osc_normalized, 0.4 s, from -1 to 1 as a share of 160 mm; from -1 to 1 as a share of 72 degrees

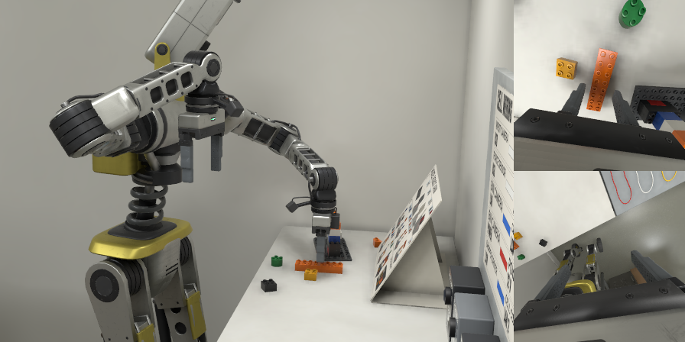R 270 -240 370, 0 0 -100, 0 -100 0, 110. L 354 280 47, -1 0 -100, -25 97 1, 50. Base. Camera 958 -1530 687, -39 89 -21, 91 41 1

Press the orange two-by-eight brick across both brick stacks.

[0.000, 0.000, 0.000, 0.000, 0.000, 0.000, -1.00, -0.001, -0.006, -0.120, 0.000, 0.000, 0.000, 0.10, 0.000, 0.000, 0.000]
